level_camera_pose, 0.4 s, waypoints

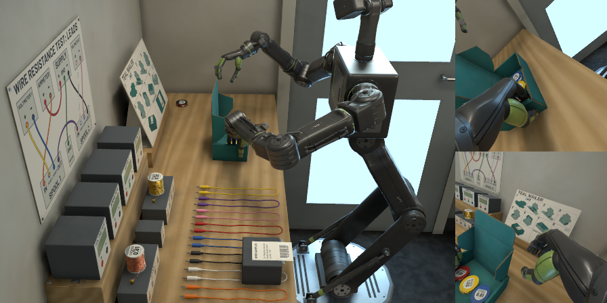R -5 815 1903, -25 85 -46, -92 -35 -15, 36, tips 15 21 124, 21 72 125, 4 72 126, -13 72 122, -28 75 109. L 53 1015 1632, -1 100 0, -9 0 -100, 4, tips 15 -35 124, 18 -53 125, 5 -54 124, -12 -54 121, -28 -54 110. Base. Camera 1051, 0 53 85, 100 0 0
R499704726475585454408465485036t500500500i500500500m500500500r500500500l500500500 L513754658499600500491500400004t500500500i500500500m500500500r500500500l500500500 B500500500

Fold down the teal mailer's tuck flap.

R497695712465590475409461489036i500500501 L513756657500600501492501400000t504471487i502515493m500506497r501503499l501503499
